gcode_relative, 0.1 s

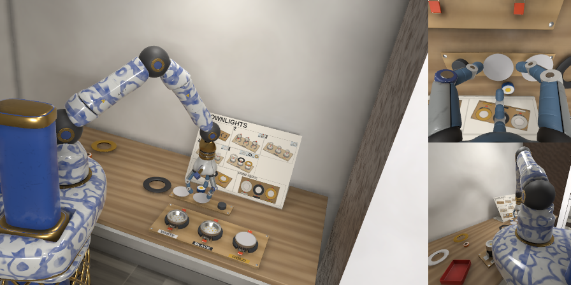R 265 -439 53, 0 0 -100, 71 70 0, 66, tips 0 -41 146, 36 20 146, -35 21 146. Base. Camera -986 -443 899, 89 -1 -45, 5 -99 13

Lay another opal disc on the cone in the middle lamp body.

G91 G1 X-0.5 Y-0.8 Z-5.6 A0.0 B0.0 C0.0 S66.3
